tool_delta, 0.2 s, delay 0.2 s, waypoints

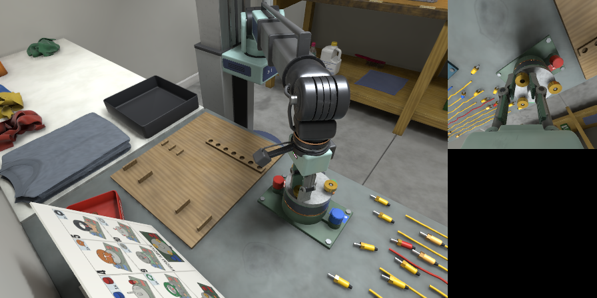R 138 457 358, 0 100 0, -24 0 97, 26. Camera 581, -4 68 74, 100 6 0

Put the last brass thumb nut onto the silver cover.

R500500502500500610490
